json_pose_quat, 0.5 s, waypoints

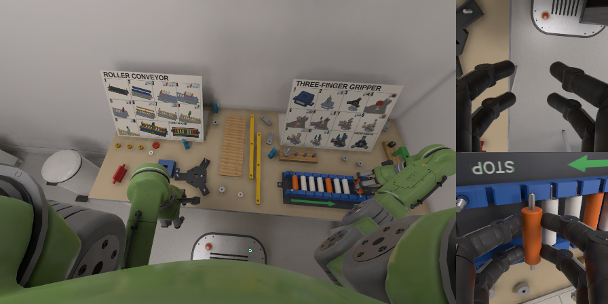R 385 -491 71, 0 33 -94, 1 94 33, 14, tips 18 -15 146, 18 15 146, -18 15 146, -18 -15 146. L 216 179 161, 0 0 -100, -100 -6 0, 33, tips 18 25 146, 18 -25 147, -18 -25 147, -18 25 147. Base. Camera 96 4 813, 47 4 -88, 8 -100 0
{"right": {"position": [0.385, -0.491, 0.071], "rotation": [0.000, 0.006, 0.986, 0.168], "gripper": 0.014, "thumb": [0.018, -0.015, 0.146], "index": [0.018, 0.015, 0.146], "middle": [-0.018, 0.015, 0.146], "ring": [-0.018, -0.015, 0.146]}, "left": {"position": [0.216, 0.179, 0.161], "rotation": [0.001, 0.728, -0.686, -0.001], "gripper": 0.033, "thumb": [0.018, 0.025, 0.146], "index": [0.018, -0.025, 0.147], "middle": [-0.018, -0.025, 0.147], "ring": [-0.018, 0.025, 0.147]}, "base": [0.000, 0.000, 0.000]}

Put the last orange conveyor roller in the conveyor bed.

{"right": {"position": [0.383, -0.492, 0.056], "rotation": [0.010, -0.002, 0.985, 0.170], "gripper": 0.001, "thumb": [0.018, 0.001, 0.139], "index": [0.018, -0.007, 0.136], "middle": [-0.018, -0.007, 0.136], "ring": [-0.018, 0.007, 0.136]}, "left": {"position": [0.216, 0.180, 0.161], "thumb": [0.018, 0.024, 0.146], "index": [0.018, -0.025, 0.146], "middle": [-0.018, -0.025, 0.146], "ring": [-0.018, 0.025, 0.146]}, "base": [0.000, 0.001, 0.000]}
